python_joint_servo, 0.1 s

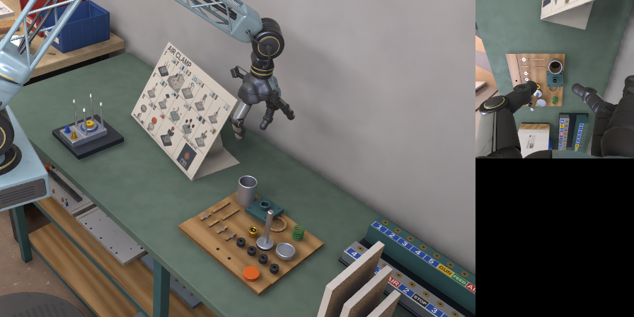R joints 4 31 -20 92 13 60 -38, 723 -190 278, -1 1 -100, 98 18 -1, 67, tips 0 -46 176, 30 124 157, 0 44 178, -30 124 157. Torso joints 566. Camera -99 -1224 1187, 48 63 -61, 84 -54 10
arm.servo_j([0.077, 0.547, -0.340, 1.605, 0.232, 1.046, -0.671])
arm.gripper.move(0.067)
arm.move_thumb(0.000, -0.046, 0.176)
arm.move_index(0.030, 0.124, 0.157)
arm.move_middle(0.000, 0.044, 0.178)
arm.move_ring(-0.030, 0.124, 0.157)
torso.move(0.566)

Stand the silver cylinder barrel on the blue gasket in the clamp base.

arm.servo_j([0.096, 0.593, -0.323, 1.626, 0.246, 0.972, -0.688])
arm.gripper.move(0.068)
arm.move_thumb(0.000, -0.047, 0.176)
arm.move_index(0.030, 0.125, 0.157)
arm.move_ring(-0.030, 0.125, 0.157)
